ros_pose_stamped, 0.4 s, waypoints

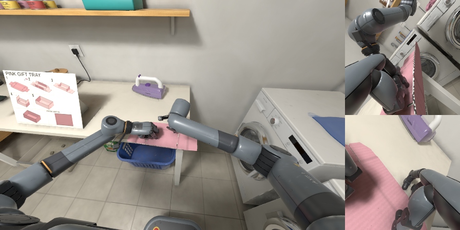R 577 56 4, -13 -4 -99, 95 28 -14, 29, tips 17 16 108, 27 79 109, 6 44 75, -13 40 67. L 492 144 14, 28 -42 -86, -10 88 -46, 0, tips 24 -44 81, 24 -49 124, 6 -44 75, -13 -40 67. Base. Camera 130 9 537, 71 8 -70, 11 -99 0
right_pose: {position: {x: 0.5767, y: 0.0561, z: 0.0038}, orientation: {x: -0.597, y: -0.799, z: 0.054, w: 0.042}}
right_gripper: {position: 0.0292}
right_thumb: {thumb_x: 0.0174, thumb_y: 0.0156, thumb_z: 0.1076}
right_index: {index_x: 0.0269, index_y: 0.0791, index_z: 0.1092}
right_middle: {middle_x: 0.0056, middle_y: 0.0436, middle_z: 0.0748}
right_ring: {ring_x: -0.0131, ring_y: 0.0405, ring_z: 0.0665}
left_pose: {position: {x: 0.4918, y: 0.1439, z: 0.0144}, orientation: {x: -0.083, y: 0.962, z: -0.230, w: 0.125}}
left_gripper: {position: 0.0000}
left_thumb: {thumb_x: 0.0239, thumb_y: -0.0438, thumb_z: 0.0807}
left_index: {index_x: 0.0237, index_y: -0.0494, index_z: 0.1245}
left_middle: {middle_x: 0.0056, middle_y: -0.0436, middle_z: 0.0755}
left_ring: {ring_x: -0.0131, ring_y: -0.0404, ring_z: 0.0669}
base: {forward: 0.0000, left: 0.0000, turn_left: 0.000}

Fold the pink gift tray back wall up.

right_pose: {position: {x: 0.5740, y: 0.0576, z: 0.0123}, orientation: {x: -0.589, y: -0.798, z: 0.100, w: 0.079}}
right_gripper: {position: 0.0283}
right_thumb: {thumb_x: 0.0175, thumb_y: 0.0152, thumb_z: 0.1074}
right_index: {index_x: 0.0269, index_y: 0.0764, index_z: 0.1097}
right_middle: {middle_x: 0.0056, middle_y: 0.0436, middle_z: 0.0749}
right_ring: {ring_x: -0.0131, ring_y: 0.0400, ring_z: 0.0668}
left_pose: {position: {x: 0.4927, y: 0.1444, z: 0.0090}, orientation: {x: -0.083, y: 0.962, z: -0.227, w: 0.125}}
left_thumb: {thumb_x: 0.0241, thumb_y: -0.0439, thumb_z: 0.0806}
left_index: {index_x: 0.0236, index_y: -0.0527, index_z: 0.1252}
left_middle: {middle_x: 0.0056, middle_y: -0.0437, middle_z: 0.0754}
left_ring: {ring_x: -0.0130, ring_y: -0.0401, ring_z: 0.0669}
base: {forward: 0.0000, left: 0.0000, turn_left: 0.001}
